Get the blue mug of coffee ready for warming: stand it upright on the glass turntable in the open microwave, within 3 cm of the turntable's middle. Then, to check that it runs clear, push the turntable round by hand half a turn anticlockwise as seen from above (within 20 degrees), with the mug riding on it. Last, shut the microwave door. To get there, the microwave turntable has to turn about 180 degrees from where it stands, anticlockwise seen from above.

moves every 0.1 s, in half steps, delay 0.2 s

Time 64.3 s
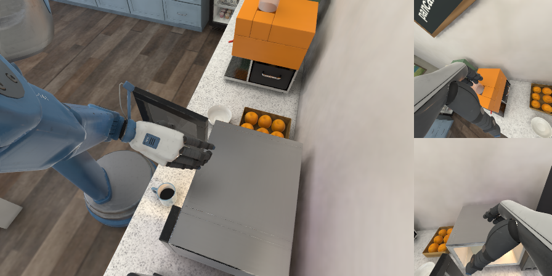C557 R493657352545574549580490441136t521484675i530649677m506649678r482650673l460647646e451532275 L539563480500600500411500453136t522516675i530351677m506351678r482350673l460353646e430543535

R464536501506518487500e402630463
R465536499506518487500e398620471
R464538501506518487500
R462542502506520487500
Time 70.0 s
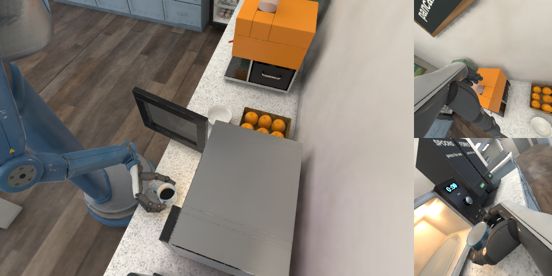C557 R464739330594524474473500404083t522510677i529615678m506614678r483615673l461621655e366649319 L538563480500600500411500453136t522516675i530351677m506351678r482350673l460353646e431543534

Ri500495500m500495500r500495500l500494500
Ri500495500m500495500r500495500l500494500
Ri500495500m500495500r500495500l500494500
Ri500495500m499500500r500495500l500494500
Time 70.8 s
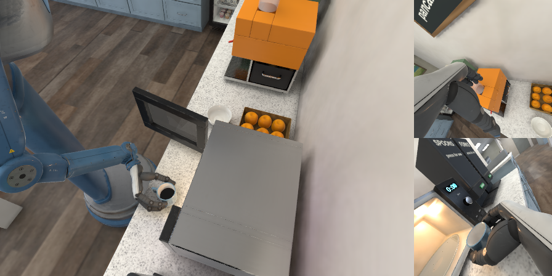C557 R464739329594524474473500404075t522509677i529604678m505607678r483604673l461606655e366649319 L538563480500600500411500453136t522516675i530351677m506351678r482350673l460353646e431543534

R496478500t502536496i500484497m500491498
R496456500t502537495i500481496m500488497r500495499l500499500
R500438504499496498500r500494499l500497500
R506430510499490498500e499474453
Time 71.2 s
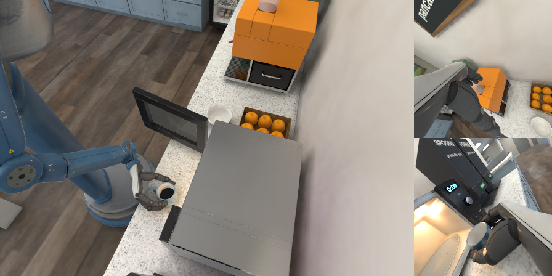C557 R464738330594524474473500404070t521513677i529603678m506605678r482604673l461603655e366649318 L539563480500600500411500453136t522516675i530351677m506351678r482350673l460353646e431543534

R515440522499478498500
R525454531499466498500
R532470537499460498500
R539478539499458496500
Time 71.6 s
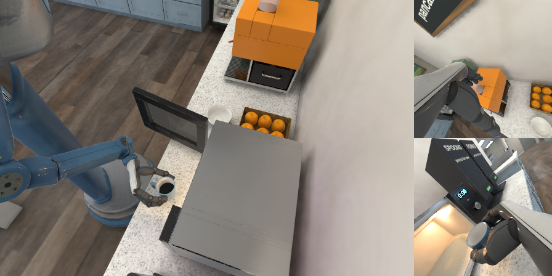C557 R466725332595525481480500402070t522513677i530603678m505605678r482604673l461600655e364643309 L538563480500600500411500453136t522516675i530351677m506351678r482350673l460353646e431543534

R545484538499458498500e551474454
R554488533499458498500e562472454
R572490519499464498500e568474460
R583492504500472500500
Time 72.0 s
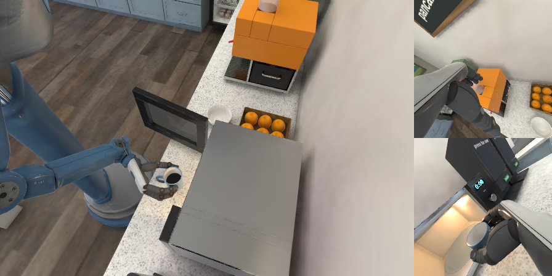C557 R473721340597524505505500400070t522513677i530603678m505605678r482604673l461600655e371637299 L539563480500600500411500453136t522516675i530351677m506351678r482350673l460353646e431543534

R574492497500480500500
R549494494501488502500
R522496496
hold
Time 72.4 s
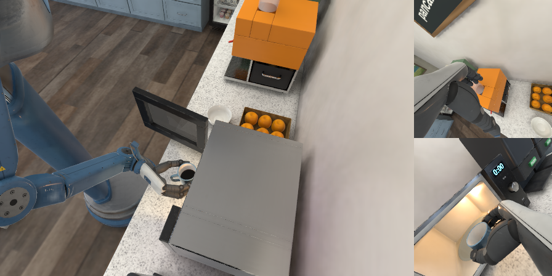C557 R490720344593523528529499404070t522513677i530603678m505604678r482604673l461600655e383633292 L539563480500600500411500453136t522516675i530351677m506351678r482350673l460353646e431543535

hold
hold
R515498494
R534498489
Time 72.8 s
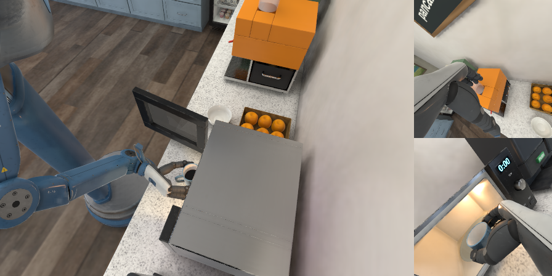C557 R493720344592524530531500405070t522513677i530603678m505604678r482604673l461600655e385632291 L538563480500600500411500453136t522516675i530351677m506351678r482350673l460353646e430543535

R557498482
R567498480e545502504
R575496477e549500504
R575496477e548500507
